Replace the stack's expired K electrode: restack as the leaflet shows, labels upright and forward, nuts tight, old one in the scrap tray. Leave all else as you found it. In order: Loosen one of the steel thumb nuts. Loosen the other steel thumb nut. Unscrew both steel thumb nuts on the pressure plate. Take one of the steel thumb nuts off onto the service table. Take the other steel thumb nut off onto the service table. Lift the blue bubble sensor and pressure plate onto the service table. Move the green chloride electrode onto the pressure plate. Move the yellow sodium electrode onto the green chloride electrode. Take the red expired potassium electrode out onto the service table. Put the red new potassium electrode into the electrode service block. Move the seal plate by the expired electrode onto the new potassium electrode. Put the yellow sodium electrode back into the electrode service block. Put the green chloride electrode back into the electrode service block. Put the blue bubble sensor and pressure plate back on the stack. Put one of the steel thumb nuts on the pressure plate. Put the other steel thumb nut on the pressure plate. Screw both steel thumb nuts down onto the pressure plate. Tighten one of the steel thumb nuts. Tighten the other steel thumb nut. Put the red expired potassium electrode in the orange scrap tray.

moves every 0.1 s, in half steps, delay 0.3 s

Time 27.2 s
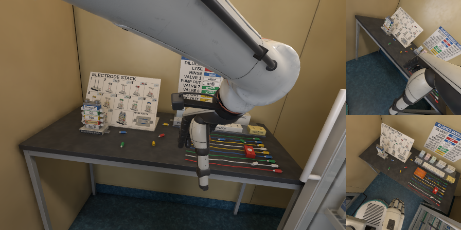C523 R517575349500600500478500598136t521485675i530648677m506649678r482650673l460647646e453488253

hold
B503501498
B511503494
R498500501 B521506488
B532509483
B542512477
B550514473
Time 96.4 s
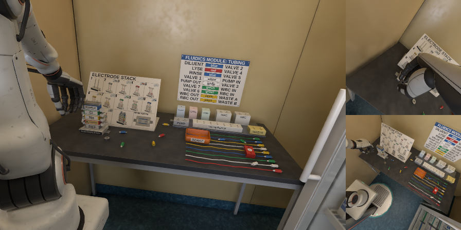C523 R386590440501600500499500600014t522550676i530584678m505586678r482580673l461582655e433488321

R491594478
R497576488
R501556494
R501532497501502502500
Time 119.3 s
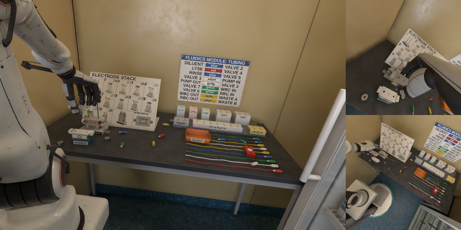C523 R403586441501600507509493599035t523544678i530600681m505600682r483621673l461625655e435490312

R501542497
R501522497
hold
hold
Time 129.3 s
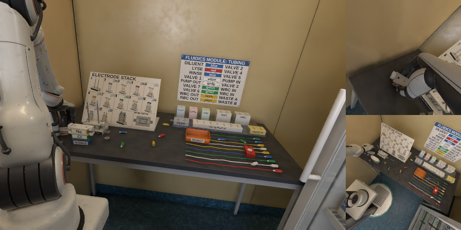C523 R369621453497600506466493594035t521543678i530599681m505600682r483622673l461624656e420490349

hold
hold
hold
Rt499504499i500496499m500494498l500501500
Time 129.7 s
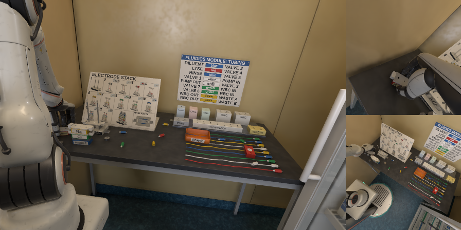C523 R369621453497600506467493594035t521543678i530599681m505600682r483622673l461624656e420490349

R502498499500498500500t500501500i500499500m500499500
Rt500499500i500501500m500501500r500501500
Ri500502500m500502500r500502500l500501500
Rt500499500i500502500m500502500r500503500l500502499
R502492499500502500500t500498500i500503500m500503500r500503500l500502499
R502480499t500494499i499505498m501504498r500507500l499508497
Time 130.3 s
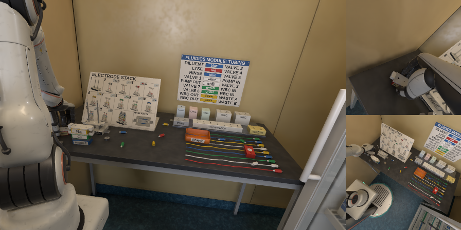C523 R369620453497600506466493594038t521541678i531600682m505601682r483622673l461625656e420490349

R502468499t500489499i499506497m501505497r500511500l500510497
R502464499t500486499i500508497m501508497r500515500l499517494
R502460499t500484500i500510499m500511499r500513500l498519492
R502434499t500483500i500512500m500513499r500511500l499511495
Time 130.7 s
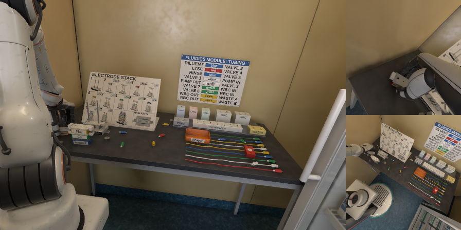C523 R369619453498600506467493594044t521538678i530603681m505604681r483627673l462624656e420490348

R503406498t500485500i500512500m500512499r500509500l499507496
R503390498m500506499
R506388498t500497500i500503500
R521396499
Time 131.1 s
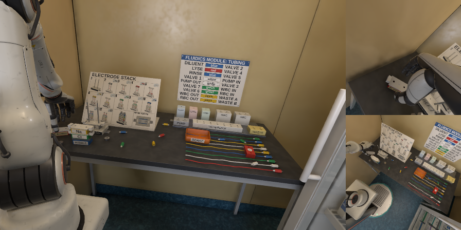C523 R369609453497600506467493594076t521519677i530616678m505617679r482644673l460644647e423489342

R539402499499502498500
R566418496499506498500r500499500
R588442494497508499500r500497500
R604472496497508499500r500496500
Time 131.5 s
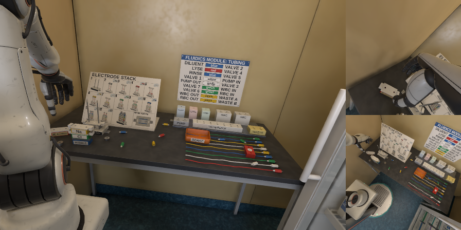C523 R371586453497600506466493594091t521511677i530623678m505623678r482650673l460647646e428488331

R611494496497508499500r500496500l501499501
R613510495499508498500r500496500l501498501
R612514493498510497500r500496500l500497502
R613516492498510497500r500496500l500497502
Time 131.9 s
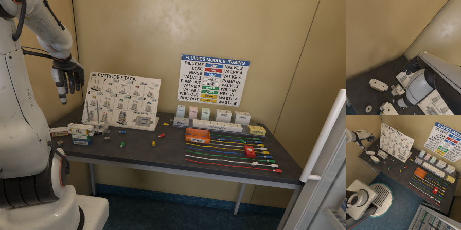C523 R387573452497600506471493595091t521511677i530623678m505623678r483647673l460647645e431488321

R612516493498510497500r500496500l500497502
R613516492498510497500r500496500l500497502
R609516493496508498500r500496500l500497502
R612516493498508497500r500496500l500497501
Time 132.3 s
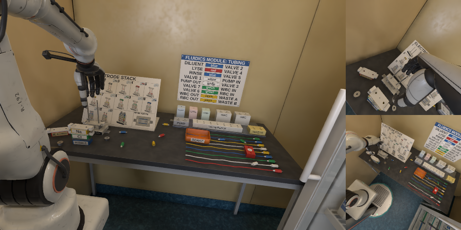C523 R410575451497600505476494597091t521511677i530623678m505623678r483642673l460645647e430489316

R612516493498510497500r500496500l500497502
R609516493498510497500r500496500l500499501
R612516493498510497500r500496500l500499500
R609516493496508498500r500495500l500497501
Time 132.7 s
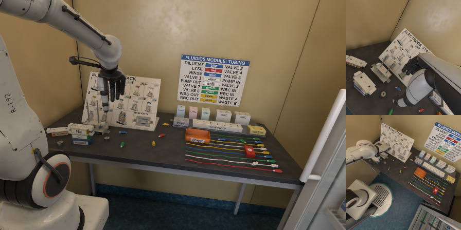C523 R434579449497600505482495598091t521511677i530623678m505623678r483636673l461639650e426489317

R611516491498508497500r499495500l500498501
R609516493498510497500r499496500l499501500
R609516493498510497500r500496500l499500500
R609516493498508497500r500496500l500498501
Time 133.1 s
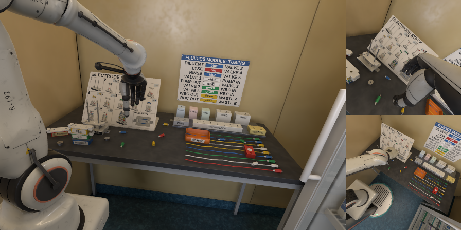C523 R457582448497600504489496599091t521511677i530623678m505623678r483631673l462632653e426488324

R609516493498508497500l500497501
R606514492498510497500r500498500l500496501
R606514492498510497500l500497501
R609514493498508497500l499502499
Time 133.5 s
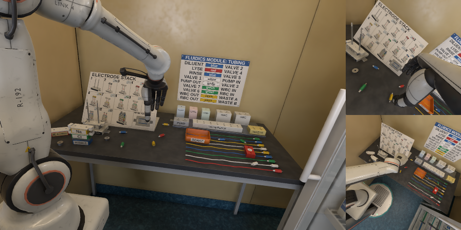C523 R481585447498600503495497600091t521511677i530623678m505623678r482625673l461631653e432488333

R607516494499508498500l499504499
R606514492499510498500l499502499
R606514492498510497500l499503499
R607514494498510497500l500501500
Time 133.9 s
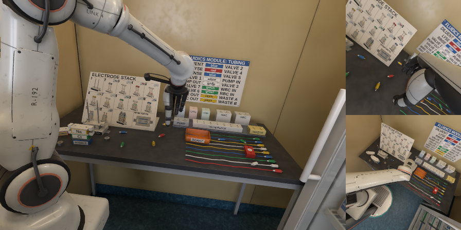C523 R504588446498600502501498600091t521511677i530623678m505623678r482624673l462624656e442490342

R604514493501508497500
R606512492501508497500l500499500
R606512492498508497500
R604514493498510497500l499503499
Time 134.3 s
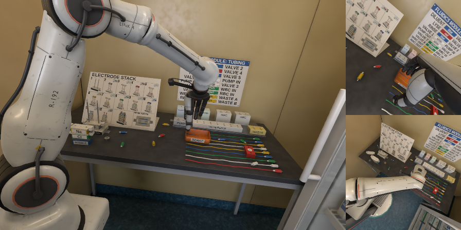C523 R527592444498600500507500600091t521511677i530623678m505623678r482623673l461627655e455494350

R601514495501510497500l499504499
R597518493501508497500
R581524494501506497500
R554538496
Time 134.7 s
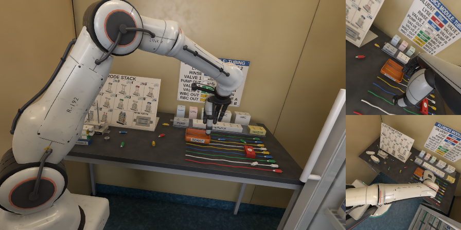C523 R550595443498600499513501599091t521511677i530623678m505623678r482623673l462622656e469501355

R525544498
R504530500500502496500
hold
R496496500
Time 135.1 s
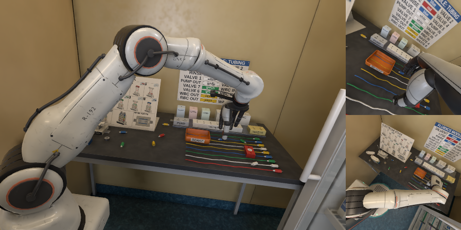C523 R568601442498600499518501598091t521511677i530623678m505623678r482623673l461626655e481511359

R497498499502500499500
hold
R499498498
hold
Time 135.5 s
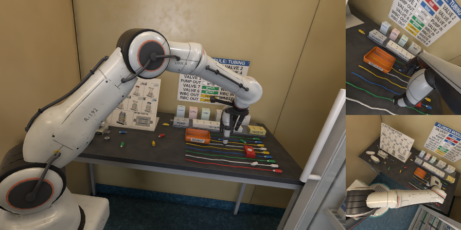C523 R569605442500600499519501598091t521511677i530623678m505623678r482623673l461626655e482512360

hold
R494498499
R493496497
R494496499
hold
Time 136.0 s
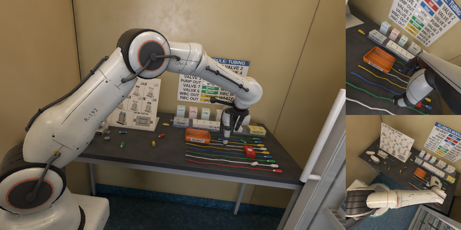C523 R569605442500600500518500598091t521511677i530623678m505623678r482623673l461626655e482512359

hold
B500496500
B500484500
B500468500
B500455500
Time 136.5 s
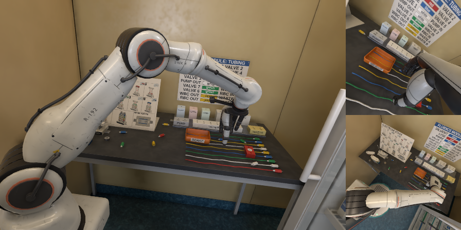C523 R569605442500600500518500598091t521511677i530623678m505623678r482623673l461626655e482511359

B500449500
B500448500
B500454500
B500466500
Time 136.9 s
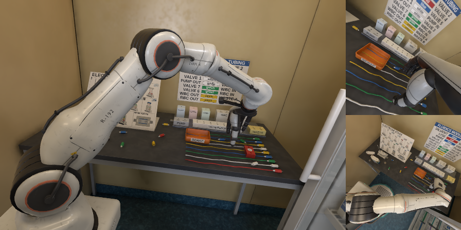C523 R581605441500600500519500598091t521511677i530623678m505623678r482623673l461626655e494511358

B500484500
hold
hold
hold
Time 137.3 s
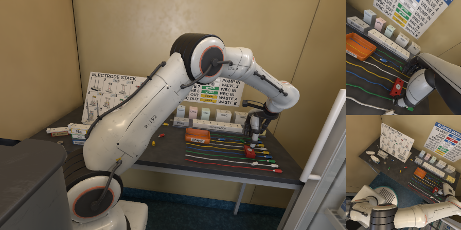C523 R601605439499600500519500598091t521511677i530623678m505623678r482623673l461626655e513511356

hold
hold
hold
R502520499
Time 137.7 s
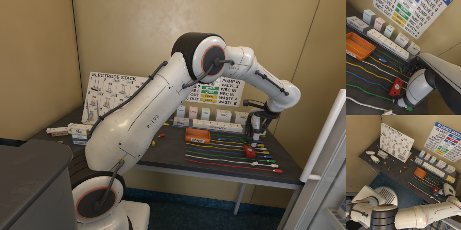C523 R601605439500600500518500598091t521511677i530623678m505623678r482623673l461626655e514511356

R506542498
R505552497
R502542499
R499538498499500498500
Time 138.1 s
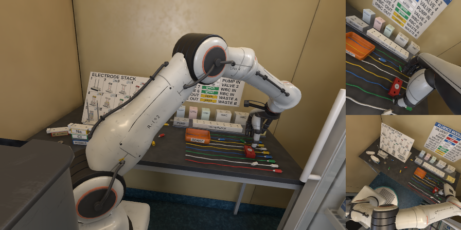C523 R601606439500600500518500598091t521511677i530623678m505623678r482623673l461626655e514512357

R497534499
R497520499
hold
hold
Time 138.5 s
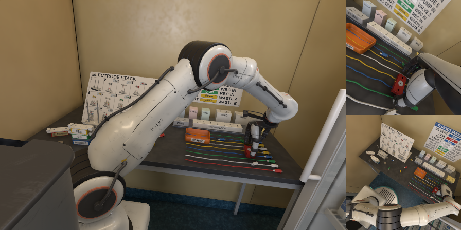C523 R603617439500600499518501598091t521511677i530623678m505623678r482623673l461626655e518515358

hold
Rt502509500i500492500m500494500
R499498498t502515501i501492500m499496501
Rt502515500i501493500m499496501
Rt502515500i501494500m500496501
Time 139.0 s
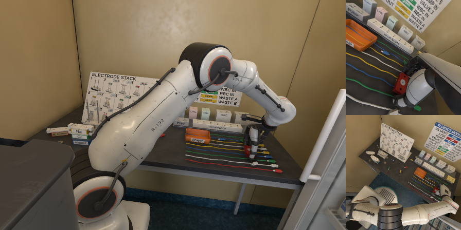C523 R602620439500600499518501598091t521511677i530623678m505623678r482623673l461626655e518516359

Rt502515499m500495500
Rt502515499m500495500
Rt501515499
Rt500515499m501495500
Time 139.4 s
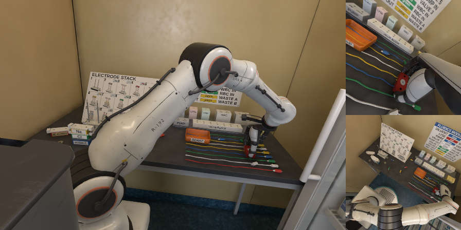C523 R603620439500600499518501598071t523525678i531616679m505617679r482623673l461626655e518516359

hold
Ri500493500
hold
hold
R497476499
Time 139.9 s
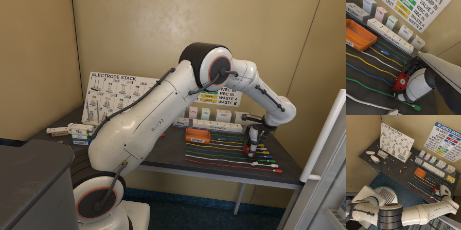C523 R603620439500600499518501598069t524527679i532618679m505618680r482623673l461626655e518516359

R497454499
R497436499
R499438498
R499442498
R499450498
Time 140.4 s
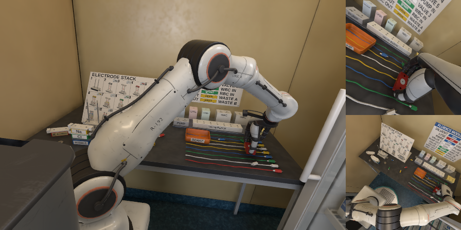C523 R602614439500600499518501598069t524527679i532618679m505618680r482623673l461626655e517515358

R497468499
hold
hold
hold
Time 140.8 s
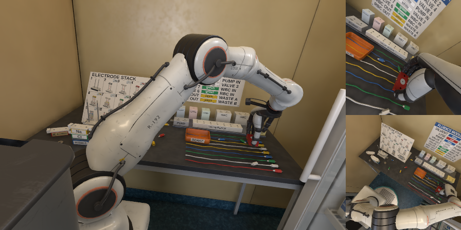C523 R602602439500600499519501598069t524527679i532618679m505618680r482623673l461626655e514512356

hold
B500504500
B500516500
B500532500
R492494498 B500545500
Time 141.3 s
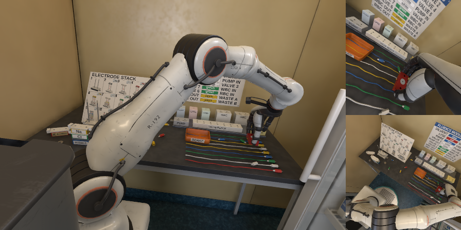C523 R602602439500600499518501598069t524527679i532618679m505618680r482623673l461626655e514512356

B500552500
B500551500
B500546500
B500533500
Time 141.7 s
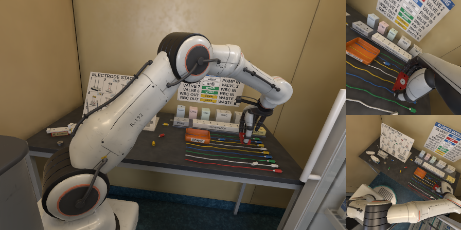C523 R590602440500600499518501598069t524527679i532618679m505618680r482623673l461626655e502511358

B500518500
hold
hold
hold
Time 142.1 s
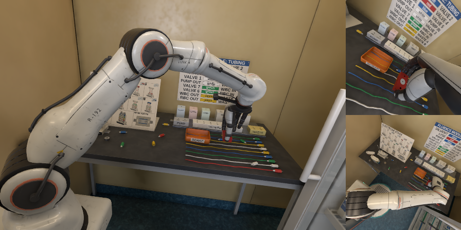C523 R571602442500600499518501598069t524527679i532618679m505618680r482623673l461626655e483512359

hold
R486478500500502500500
R473462503500506500500
R446462508502514499500
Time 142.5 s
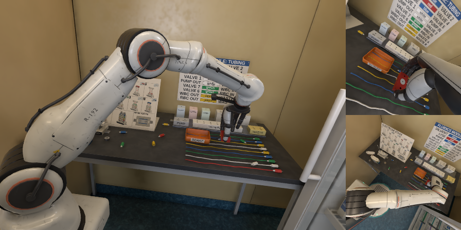C523 R570602442500600499518501598069t524527679i532618679m505618680r482623673l461626655e482512359

R420476513500520500500
R399482517500524500500
R391480519500526500500
R390478517500526500500
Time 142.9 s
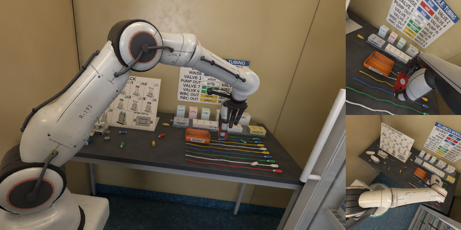C523 R564597443500600500524500597069t524527679i532618679m505618680r482623673l461626655e476506358

R390478517500526500500
R395480517500524500500
R396480519498524501500
R400480518498524501500
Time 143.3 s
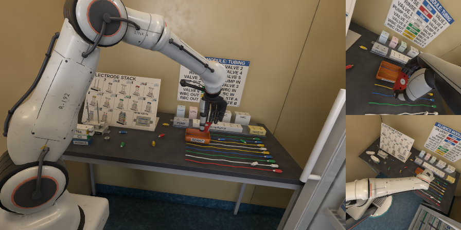C523 R542593447500600500543500591069t524527679i532618679m505618680r482623673l461626655e457495353

R404482516498522501500
R404484516499522503500
R400482518499524503500
R400482518498524501500
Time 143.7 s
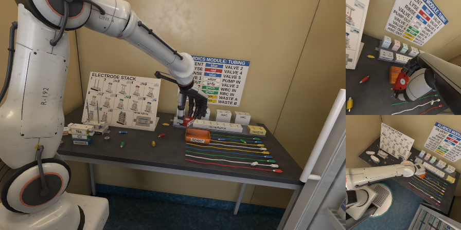C523 R520590450501600500559500581069t524527679i532618679m505618680r482623673l461626655e442490346

R395482517498526501500
R393482518499526503500
R391482519499526503500
R391482519498526504500
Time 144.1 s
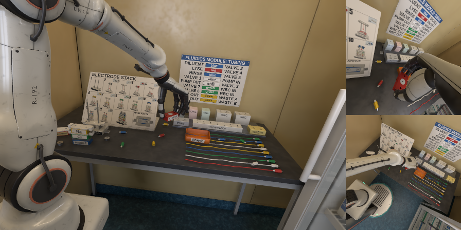C523 R499586454501600500573499569069t524527679i532618679m505618680r482623673l461626655e434488340

R393484518498528504500
R393484518498528504500
R390482517498526504500
R390482517498526504500
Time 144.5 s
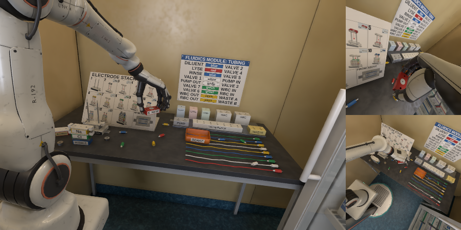C523 R476582458501600500585499553069t524527679i532618679m505618680r482623673l461626655e431488339

R391484519498526504500
R391486519496526505500
R390484517496528505500
R392484516498528504500
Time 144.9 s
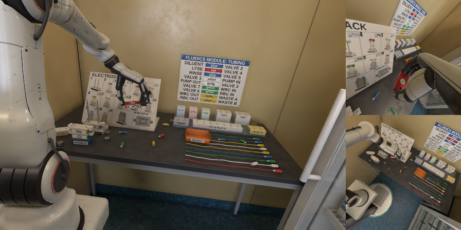C523 R453578462502600501594498534069t524527679i532618679m505618680r482623673l461626655e428489345

R390484517498526504500
R393484518498526504500
R399486517498526504500
R411494514498522504500
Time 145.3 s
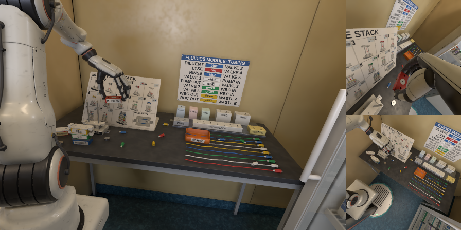C523 R430574466502600501599498513069t524527679i532618679m505618680r482623673l461626655e422492357

R439510508498514504500
R466520503498508504500
R488514500
hold
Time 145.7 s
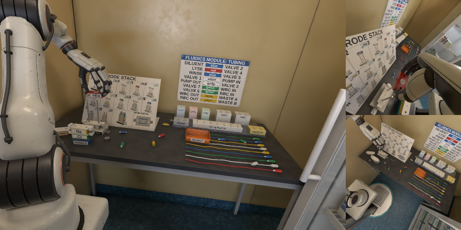C523 R408571470502600501600498495069t524527679i532618679m505618680r482623673l461626655e412499370

hold
R501498497499500503500
hold
R505498497
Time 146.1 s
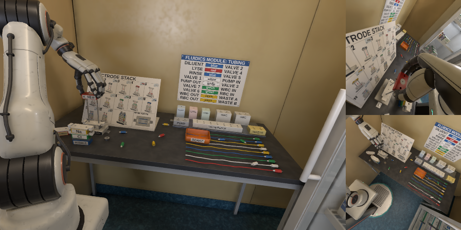C523 R403574470501600500600499491069t524527679i532618679m505618680r482623673l461626655e410502374

R508500495498502501500
R510502494
R507502496500502500500
hold
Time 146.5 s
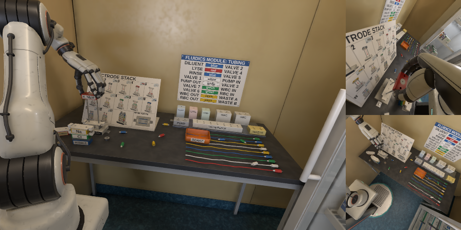C523 R403574470500600499600500491069t524527679i532618679m505618680r482623673l461626655e410502374

R502502496
R502506496
R502508496
R502506499
